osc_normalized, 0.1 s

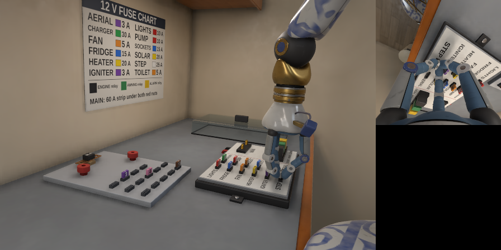R 336 -118 44, 0 -1 -100, 97 26 0, 0, tips 0 -9 145, 5 5 144, -5 5 144. Base. Camera 145 435 254, 61 -76 -21, -77 -63 5

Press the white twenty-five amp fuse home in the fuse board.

[-0.004, 0.003, 0.007, 0.000, 0.000, 0.000, 0.32, 0.000, 0.000, 0.000, 0.000, 0.000, 0.000, 0.000, 0.000, 0.000, 0.000, 0.000, 0.000]
